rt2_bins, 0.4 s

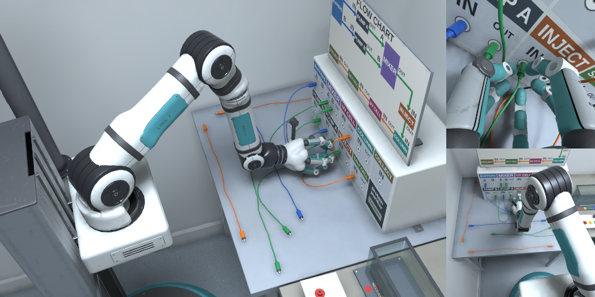R 692 121 56, 94 -8 -32, -18 -94 -28, 29, tips 0 -22 147, 22 -7 147, 14 18 147, -13 18 146, -23 -7 147. Camera 163 -771 1170, 16 68 -72, 94 -33 -10

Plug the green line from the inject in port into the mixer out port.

0 97 127 146 131 176 112 208 128 128 128 128 128 128 128 128 128 128 128 128 128 128 128
